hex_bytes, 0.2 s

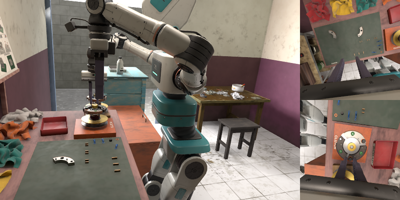R -278 376 1160, 0 100 0, -97 0 -24, 22. L -147 191 685, 0 100 0, -19 0 98, 44. Base. Camera 1368, 2 29 96, 100 -7 0

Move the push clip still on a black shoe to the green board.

800800800800800800FFF800800800800800800A71800800800
